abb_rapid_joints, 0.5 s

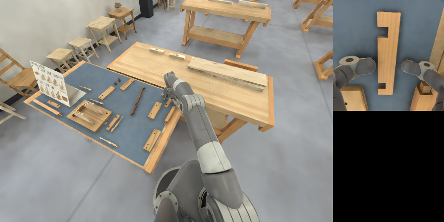R joints -50 79 5 39 -26 73 112, 530 586 5, 0 -1 -100, 19 -98 1, 40, tips 0 -32 157, 30 122 159, 0 31 160, -30 116 164. Torso joints 873. Base. Camera -5 200 868, 42 33 -84, 62 -78 0
MoveAbsJ [-49.8,79.2,4.7,38.9,-26.0,73.5,111.8], vmax, fine, tool0;
g_MoveTo 39.6;
Set_thumb [0.0,-32.2,157.4];
Set_index [30.3,122.3,159.2];
Set_middle [0.0,30.6,160.4];
Set_ring [-30.3,116.3,164.1];
Set_torso [873.1];
Set_base [0.0,0.0,0.0];

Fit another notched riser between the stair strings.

MoveAbsJ [-49.8,79.4,4.8,39.0,-25.9,73.0,111.9], vmax, fine, tool0;
g_MoveTo 39.9;
Set_thumb [0.0,-32.3,157.4];
Set_index [30.3,125.8,155.7];
Set_middle [0.0,31.3,159.9];
Set_ring [-30.3,126.0,155.5];
Set_base [0.2,0.0,0.0];
